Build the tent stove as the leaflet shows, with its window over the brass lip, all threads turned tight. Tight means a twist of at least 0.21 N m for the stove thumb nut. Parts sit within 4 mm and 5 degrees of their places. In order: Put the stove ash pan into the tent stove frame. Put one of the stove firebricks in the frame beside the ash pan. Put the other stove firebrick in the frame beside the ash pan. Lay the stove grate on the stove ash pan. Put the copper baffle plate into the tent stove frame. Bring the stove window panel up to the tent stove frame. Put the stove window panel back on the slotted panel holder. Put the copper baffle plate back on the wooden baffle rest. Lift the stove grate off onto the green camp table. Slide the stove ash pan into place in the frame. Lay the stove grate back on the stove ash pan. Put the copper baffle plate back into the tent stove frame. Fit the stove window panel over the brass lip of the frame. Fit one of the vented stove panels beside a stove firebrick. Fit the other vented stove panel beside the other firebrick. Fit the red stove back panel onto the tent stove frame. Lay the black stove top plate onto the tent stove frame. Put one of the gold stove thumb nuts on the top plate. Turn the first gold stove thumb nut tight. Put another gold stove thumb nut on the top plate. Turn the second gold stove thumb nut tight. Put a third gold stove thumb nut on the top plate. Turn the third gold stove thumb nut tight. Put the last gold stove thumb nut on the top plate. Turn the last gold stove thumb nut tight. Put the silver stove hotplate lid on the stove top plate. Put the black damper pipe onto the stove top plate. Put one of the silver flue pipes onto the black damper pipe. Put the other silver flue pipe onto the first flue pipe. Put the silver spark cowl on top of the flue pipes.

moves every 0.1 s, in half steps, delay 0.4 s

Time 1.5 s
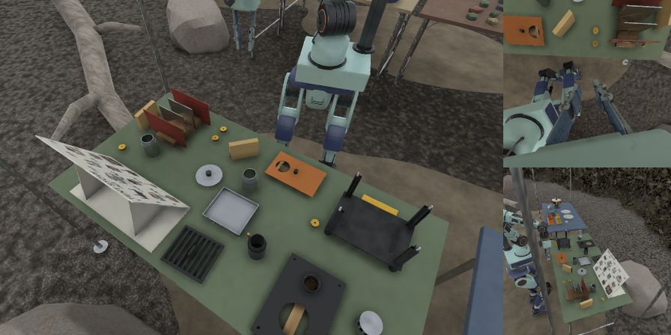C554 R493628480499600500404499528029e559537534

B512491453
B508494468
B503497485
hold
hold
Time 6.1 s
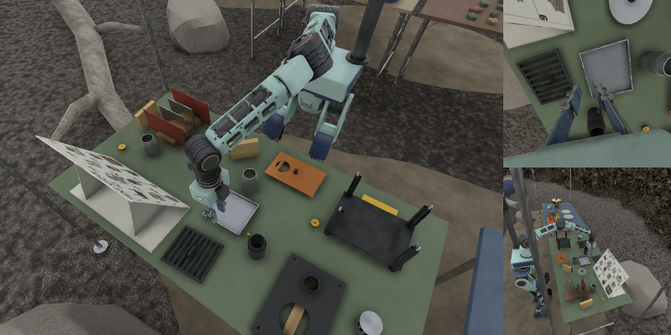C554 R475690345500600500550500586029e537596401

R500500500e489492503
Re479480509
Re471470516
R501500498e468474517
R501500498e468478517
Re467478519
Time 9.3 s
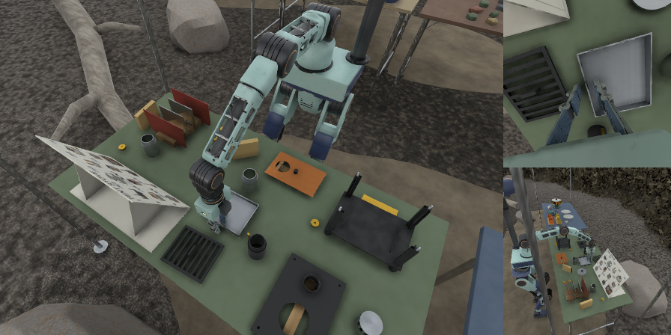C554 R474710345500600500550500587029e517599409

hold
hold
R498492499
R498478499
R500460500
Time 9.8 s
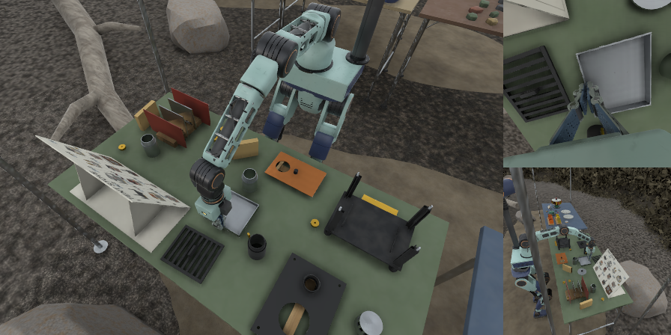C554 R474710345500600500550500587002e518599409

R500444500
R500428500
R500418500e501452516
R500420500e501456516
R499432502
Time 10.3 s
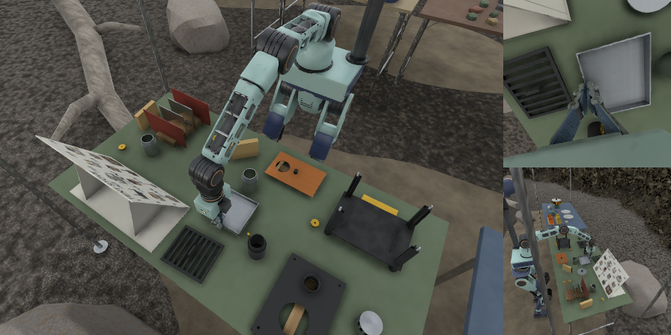C554 R474706345500600500550500587002e518595409

R500448500
R500460500
R502478501
hold
hold
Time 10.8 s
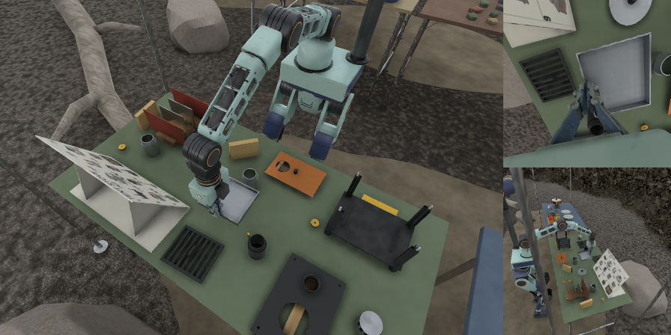C554 R474687345500600500550500587002e519583413

hold
hold
B499501500
B491504500
B477510500
B466515500
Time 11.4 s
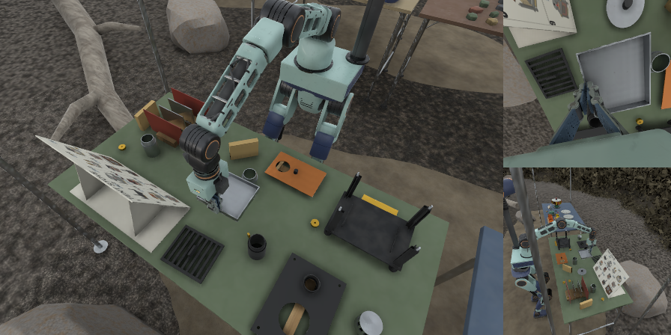C554 R474681345500600500550500587002e520581414

B463517500
R500498500 B470514500
B484507499
hold
hold
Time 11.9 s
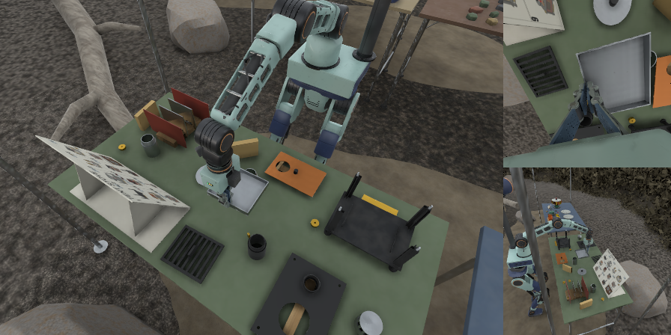C554 R484681351500600500550500587002e527581419

hold
hold
hold
R509490500500494500500
R522478500500486500500
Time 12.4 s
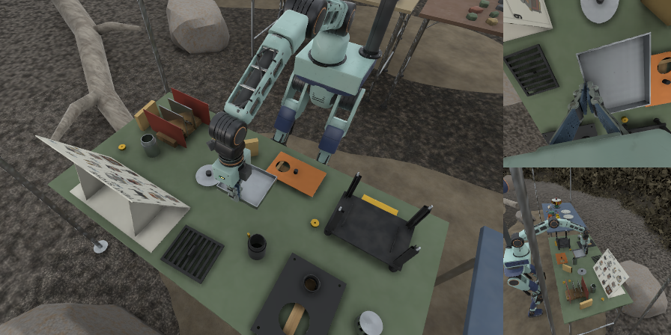C554 R488681355500600500550500586002e534581424

R547472500500474500500
R570474500501464498500
R588474501501450498500
R594474502501438498500
R598474502501432498500
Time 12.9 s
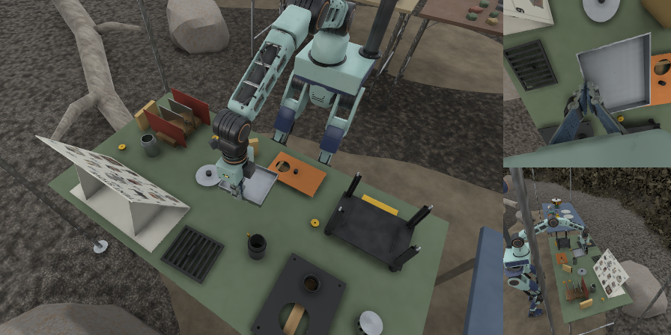C554 R492678355500600500544501590002e536578424

R597476501501426498500
R594476502500424500500
R592478501501424498500
R585478502501426498500
R585478502501424498500
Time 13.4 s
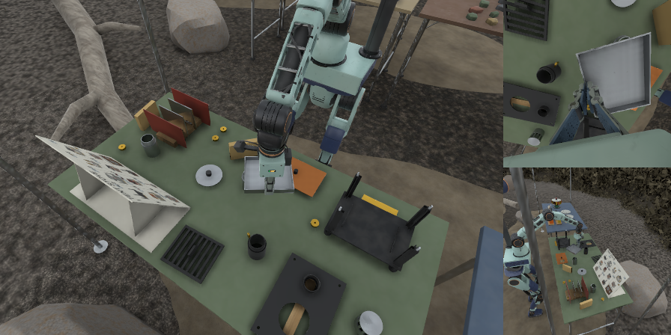C554 R516672356500600500492500600002e545564428

R583478501501426498500
R581480500500426500500
R583480501500424500500
R585480502501424498500
R585482502501426498500
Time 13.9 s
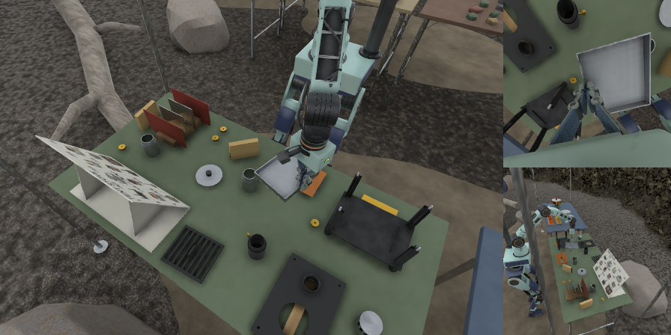C554 R540666356500600500428500569002e552556432

R585482502501426498500
R588484501498424499500
R592486501498424499500
R595486500500426500500
R598486502500428500500e517506489
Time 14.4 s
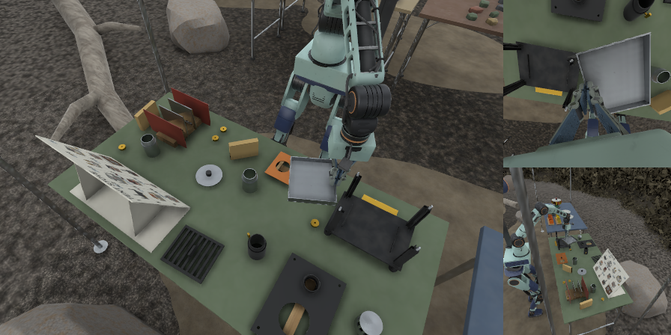C554 R563661356500600500400500505002e557552434

R601486501500430500500
R597488501498438499500
R581498500498450499500
R563510501498462499500
R538522502500480500500
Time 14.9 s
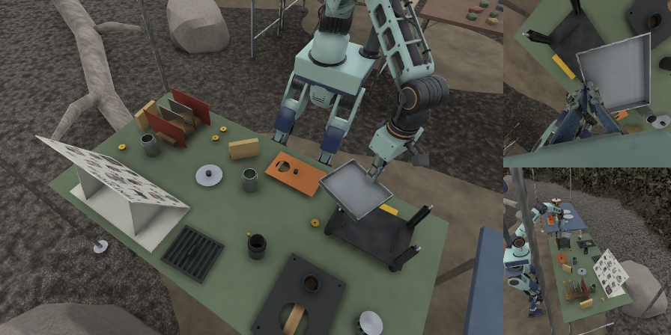C554 R589658357500600500420500439002e563552433

R518526500
R504518500
hold
hold
hold
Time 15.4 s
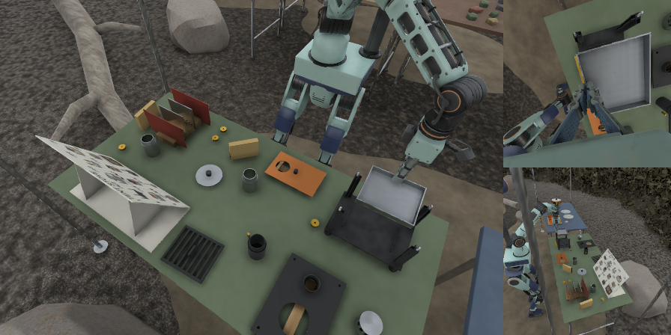C554 R606660357500600500447500415002e568555429

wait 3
R501512494497500501500
R499528488496500503500
R501548485497500505500
R501564485497500505500
R500580491
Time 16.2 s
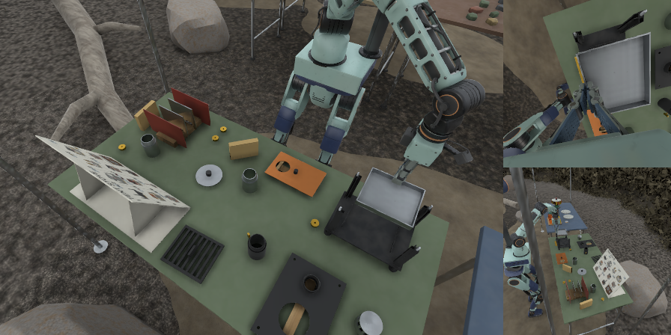C554 R606662357500600500446500416002e569556428

R499588497
R498582499
R500566500
R500546500
R500530500
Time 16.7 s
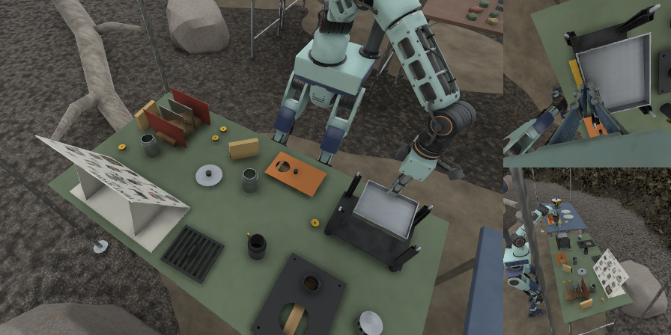C554 R606676354497600499446497416002e572564422

R500514500
hold
hold
hold
hold
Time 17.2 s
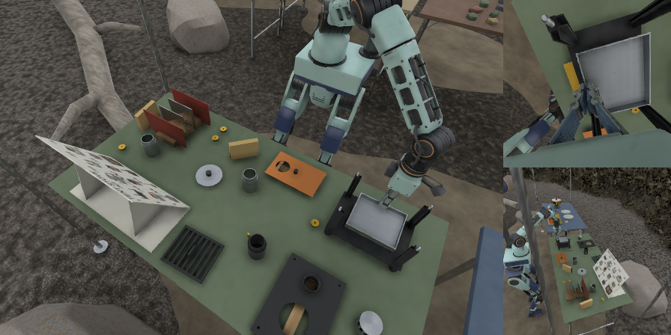C554 R606693353497600498446497416002e573572417

R499502502
R499508502497502501500
R497516501
R500520500
R500524500
R501522498
R500522500
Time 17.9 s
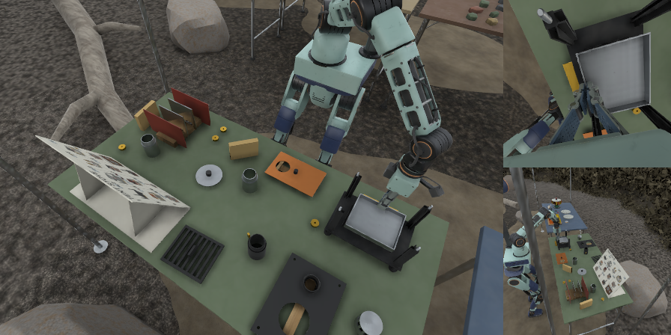C554 R606694354497600498446496416002e573572417

R500520500
R500512500
hold
hold
R500500500500500500540
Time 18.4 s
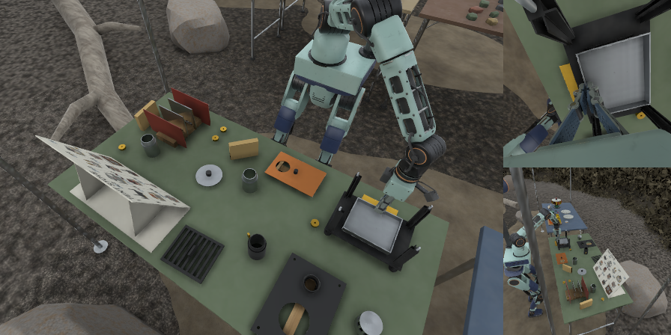C554 R606700354497600498446496416002e574576415

R500500500500500500540
R500500500500500500540
R500500500500500500533
hold
hold
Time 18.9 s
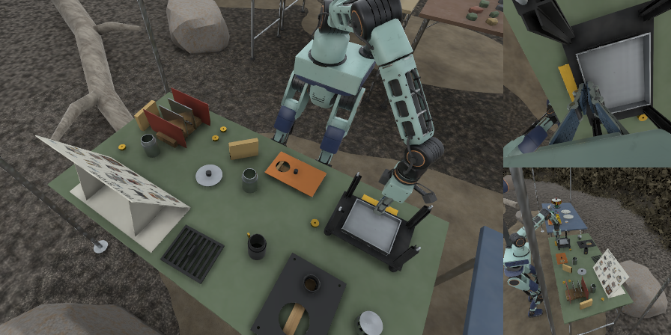C554 R606702353497600497446496416009e574577414

R499496502
R499482502
R500464500
R496440503
R489424508500502500500
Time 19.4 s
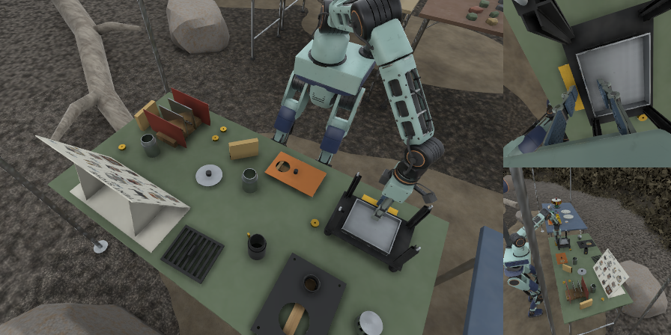C554 R606702354497600498446496416048e574577414

R473412517500514500500
R454410528501530498500e468434549
R438406537501538498500e463426562
R428408546501544498500e467426571
R427426550501552498500e473434569
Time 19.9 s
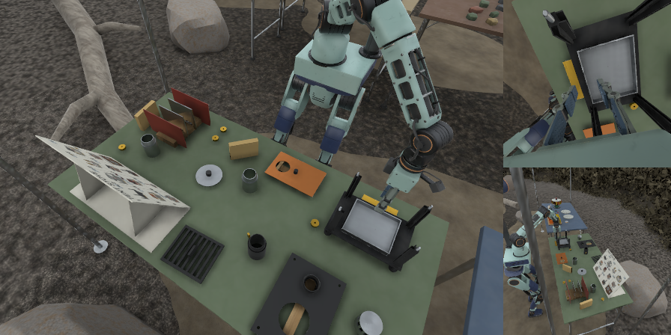C554 R604687355497600497444496417048e572568419

R422450549501558498500
R418480549503562499500
R411498553503564499500
R406510559500560500500
R399516564500560500500
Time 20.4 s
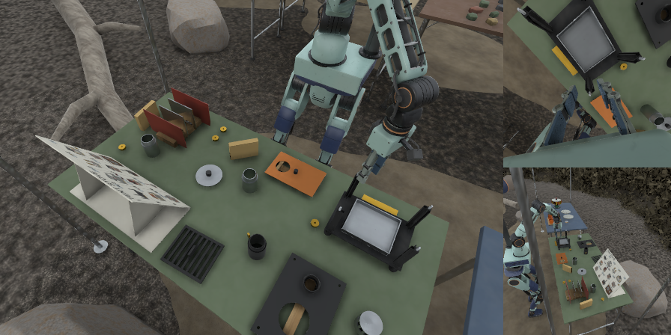C554 R586665366498600497416497446048e564549436

R396522565501564498500
R394524564501568498500
R393524566503570499500
R392522568503570499500
R393524566500568500500
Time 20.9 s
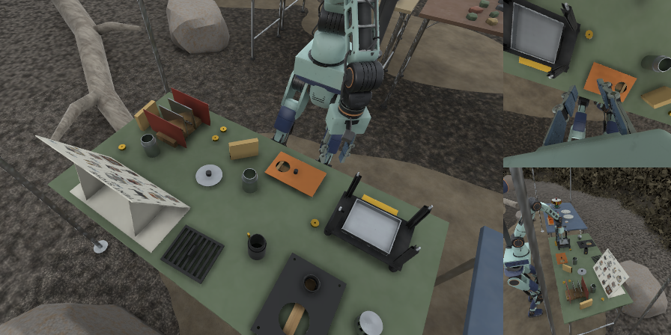C554 R561666382498600498400498501048e559540449

R390526567500568500500
R392524568500566500500
R392524568503562499500
R396524565503556499500
R399522562502550501500
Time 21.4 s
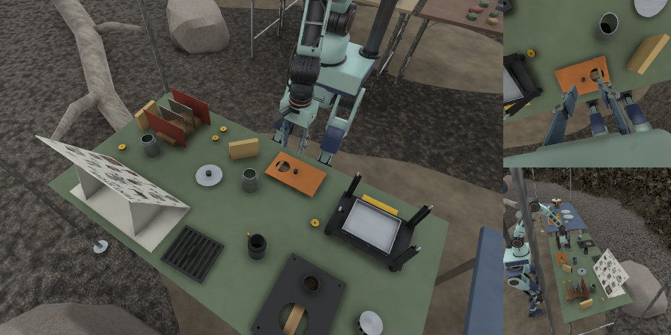C554 R531673399499600499422500562048e552538456

R410520555499542502500
R428516543500530500500
R449512532502520501500
R466506521501512503500
R485504510
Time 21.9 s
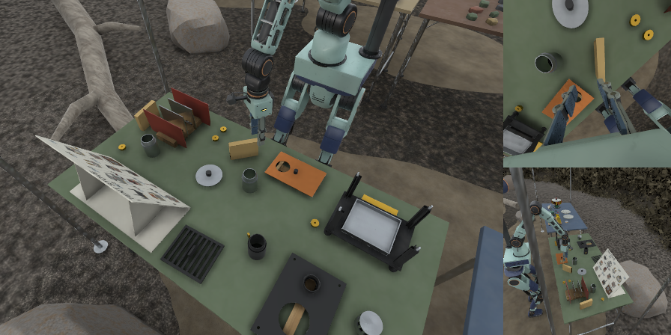C554 R503679417500600499465501594048e541541459

hold
R500500500500500500500
hold
hold
hold
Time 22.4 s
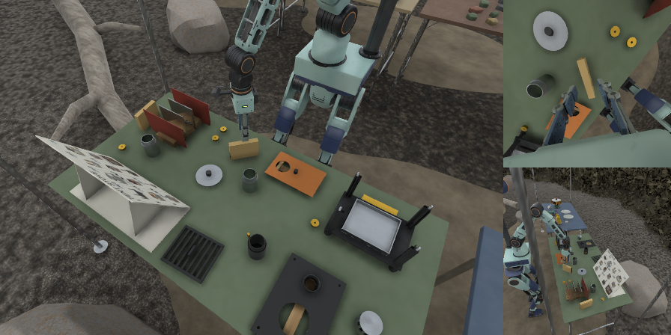C554 R493681423500600499478501598048e535543460

R499510497502498501500
R497522496
R497536496
R498544499
R500548500
R500546500
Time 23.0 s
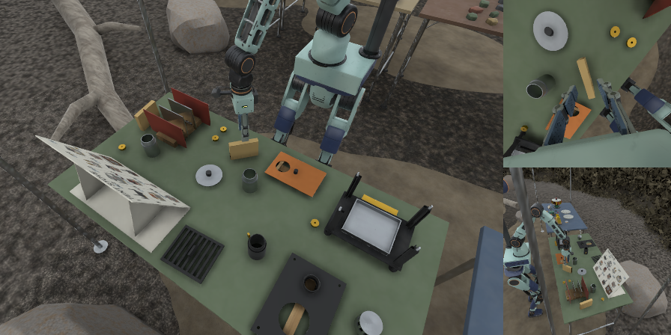C554 R493682423500600500477500597048e535544459

R500536500
R500526500
hold
R500504500
hold
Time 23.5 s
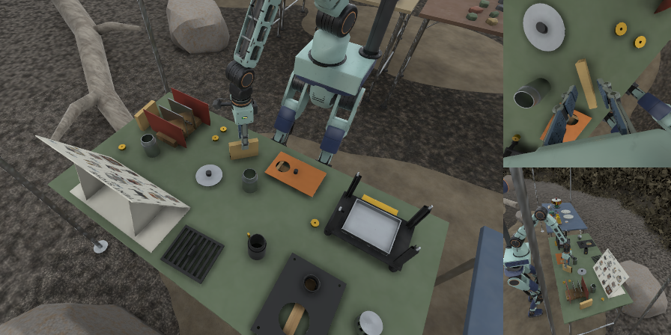C554 R492693423500600500477500597048e529550454

hold
R500500500500500500461
hold
hold
hold
hold
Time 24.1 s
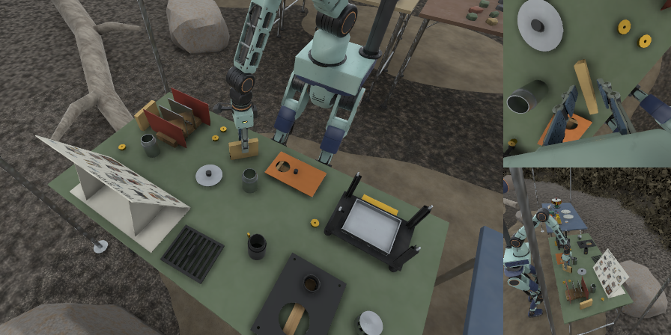C554 R492697423499600500477500597048e528552453

hold
R503490499
R503474499
R514454494500498500500e521470520
R534440486501496498500e538462522
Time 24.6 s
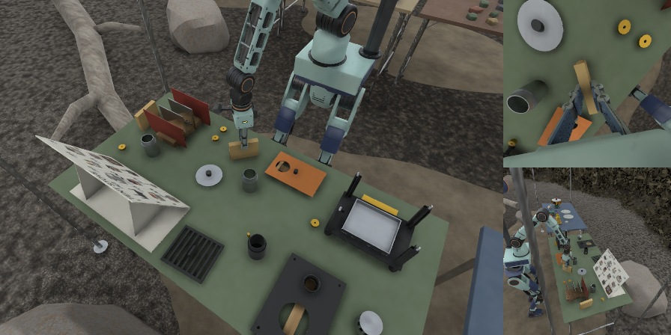C554 R492697423500600500477500597019e528552453

R560438475500492500500e558458515
R589444463500490500500e569458507
R606448456500488500500e571462506
R609452456501486498500
R611452457501484498500
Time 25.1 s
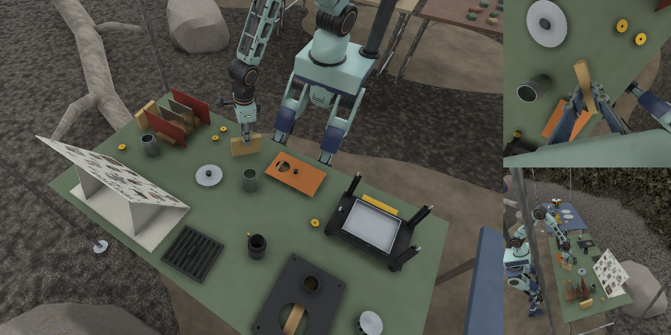C554 R496688422500600500476500597019e533546456

R612450455501482498500
R611450457501482498500
R609452456501482498500
R610452454500480500500
R610452454500480500500
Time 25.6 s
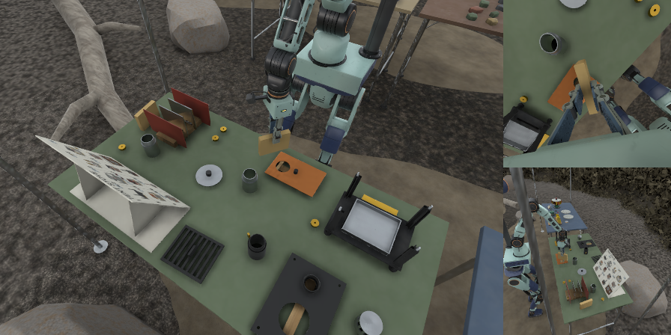C554 R523674410499600500464500593019e552536459

R609452456499480497500
R610450454499480497500
R610452454501480498500
R612454455500480500500
R612462455498480499500
